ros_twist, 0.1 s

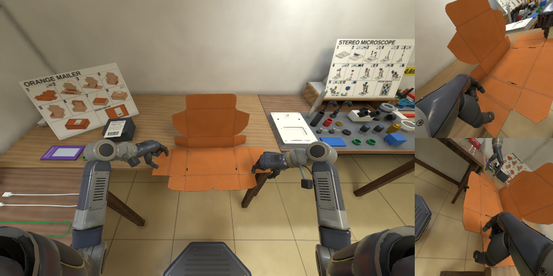R 421 -232 785, 5 7 -100, 34 94 8, 33, tips 15 13 124, 15 78 125, 6 43 74, -10 40 66, -22 39 60. L 470 199 818, 0 -25 -97, -84 52 -14, 32, tips 15 -14 125, 15 -80 126, 6 -43 73, -10 -40 65, -22 -39 59. Base. Head 0 48. Camera 111 0 1361, 67 0 -74, 0 -100 0

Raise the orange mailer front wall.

right_twist: {linear: {x: 0.001, y: 0.000, z: 0.004}, angular: {x: -0.03, y: 0.01, z: 0.01}}
right_gripper: {position: 0.033}
right_thumb: {thumb_x: -0.005, thumb_y: -0.062, thumb_z: 0.000}
right_index: {index_x: -0.005, index_y: 0.066, index_z: 0.005}
right_middle: {middle_x: 0.000, middle_y: 0.005, middle_z: 0.019}
right_ring: {ring_x: -0.005, ring_y: 0.000, ring_z: 0.019}
right_little: {little_x: 0.005, little_y: 0.000, little_z: 0.014}
left_twist: {linear: {x: 0.000, y: -0.002, z: 0.004}, angular: {x: 0.00, y: 0.00, z: 0.00}}
left_gripper: {position: 0.034}
left_thumb: {thumb_x: 0.000, thumb_y: 0.000, thumb_z: 0.000}
left_index: {index_x: 0.000, index_y: 0.000, index_z: 0.000}
left_middle: {middle_x: 0.000, middle_y: 0.000, middle_z: 0.000}
left_ring: {ring_x: 0.000, ring_y: 0.000, ring_z: 0.000}
left_little: {little_x: 0.000, little_y: 0.000, little_z: 0.000}
cmd_vel: {linear: {x: 0.000, y: 0.000}, angular: {z: 0.00}}
head: {pan: 0.00, tilt: 0.00}
